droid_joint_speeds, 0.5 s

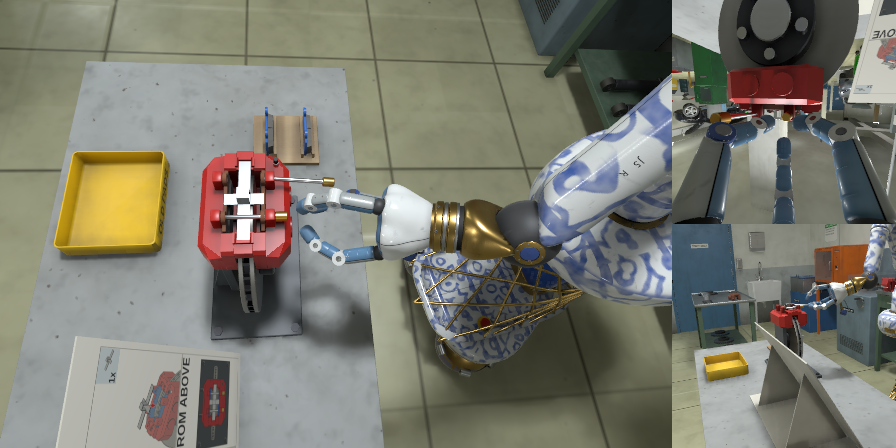R joints -3 28 11 122 -129 54 92, 646 -29 287, 85 -44 -31, 53 70 47, 24, tips 0 -20 146, 17 10 146, -17 10 147. Torso joints 542. Base. Camera 725 173 754, -21 -36 -91, -95 28 11

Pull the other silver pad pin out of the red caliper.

[0.04, 0.13, -0.03, -0.18, -0.05, -0.06, -0.03, 0.83, 0.000, 0.000, 0.000, 0.000, 0.000, 0.000, 0.000, 0.000, 0.000, 0.000, 0.000, 0.000, 0.000]
